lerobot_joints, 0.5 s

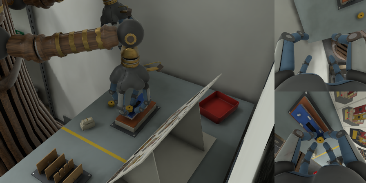R joints 14 -18 -3 119 -1 -101 115, 389 -295 888, -1 0 -100, -60 -80 0, 39, tips 0 -30 179, 30 0 178, 0 29 179, -29 0 178. L joints -9 -17 -16 127 -3 -93 96, 432 47 973, 27 -14 -95, -29 -95 6, 108, tips 0 64 179, 64 0 179, 0 -64 179, -64 0 179. Torso joints 596. Base. Camera 246 -990 1485, 19 78 -60, 97 -22 2
{"right_j1.pos": 14.4, "right_j2.pos": -18.2, "right_j3.pos": -3.2, "right_j4.pos": 118.8, "right_j5.pos": -0.8, "right_j6.pos": -100.9, "right_j7.pos": 115.4, "right_grip.pos": 20, "right_thumb_x.pos": 0.0, "right_thumb_y.pos": -29.7, "right_thumb_z.pos": 178.6, "right_index_x.pos": 29.7, "right_index_y.pos": -0.3, "right_index_z.pos": 178.5, "right_middle_x.pos": -0.2, "right_middle_y.pos": 29.4, "right_middle_z.pos": 178.8, "right_ring_x.pos": -29.1, "right_ring_y.pos": -0.3, "right_ring_z.pos": 178.3, "left_j1.pos": -9.4, "left_j2.pos": -17.2, "left_j3.pos": -15.5, "left_j4.pos": 127.5, "left_j5.pos": -3.1, "left_j6.pos": -93.0, "left_j7.pos": 96.3, "left_grip.pos": 55, "left_thumb_x.pos": 0.0, "left_thumb_y.pos": 64.2, "left_thumb_z.pos": 179.1, "left_index_x.pos": 63.7, "left_index_y.pos": 0.0, "left_index_z.pos": 178.7, "left_middle_x.pos": 0.0, "left_middle_y.pos": -63.7, "left_middle_z.pos": 178.7, "left_ring_x.pos": -63.7, "left_ring_y.pos": 0.0, "left_ring_z.pos": 178.7, "t1.pos": 596.2, "forward.pos": 0.0, "left.pos": 0.0, "turn_left.pos": 0.0}

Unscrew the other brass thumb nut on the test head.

{"right_j1.pos": 19.0, "right_j2.pos": -18.6, "right_j3.pos": -6.7, "right_j4.pos": 118.7, "right_j5.pos": -2.3, "right_j6.pos": -100.1, "right_j7.pos": 137.0, "right_grip.pos": 20, "right_thumb_x.pos": 0.0, "right_thumb_y.pos": -29.1, "right_thumb_z.pos": 178.1, "right_index_x.pos": 29.8, "right_index_y.pos": -0.3, "right_index_z.pos": 178.4, "right_middle_x.pos": -0.2, "right_middle_y.pos": 29.7, "right_middle_z.pos": 178.9, "right_ring_x.pos": -29.2, "right_ring_y.pos": -0.4, "right_ring_z.pos": 178.2, "left_j1.pos": -9.4, "left_j2.pos": -17.2, "left_j3.pos": -15.5, "left_j4.pos": 127.5, "left_j5.pos": -3.1, "left_j6.pos": -93.0, "left_j7.pos": 96.3, "left_grip.pos": 55, "left_thumb_x.pos": 0.0, "left_thumb_y.pos": 64.2, "left_thumb_z.pos": 179.2, "left_index_x.pos": 63.8, "left_index_y.pos": 0.0, "left_index_z.pos": 178.6, "left_middle_x.pos": 0.0, "left_middle_y.pos": -63.8, "left_middle_z.pos": 178.7, "left_ring_x.pos": -63.8, "left_ring_y.pos": 0.0, "left_ring_z.pos": 178.6, "t1.pos": 596.2, "forward.pos": 0.0, "left.pos": 0.0, "turn_left.pos": 0.0}
